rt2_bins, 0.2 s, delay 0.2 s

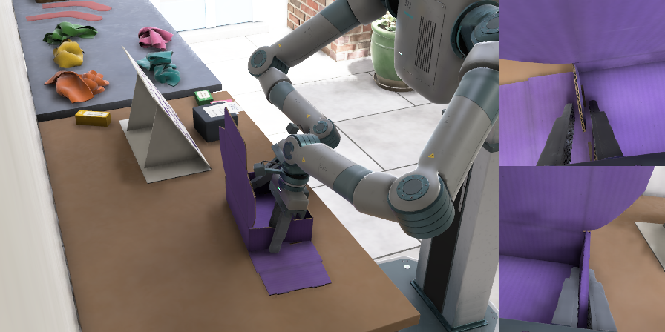R 552 -78 32, 87 -3 -50, -4 -100 0, 9. L 552 159 18, 26 0 -97, -2 -100 0, 22. Base. Camera 937 1271 959, -24 -82 -52, -96 29 -1

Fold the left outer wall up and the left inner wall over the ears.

0 128 128 128 128 128 128 247 124 148 148 128 139 128 229 128 128 128
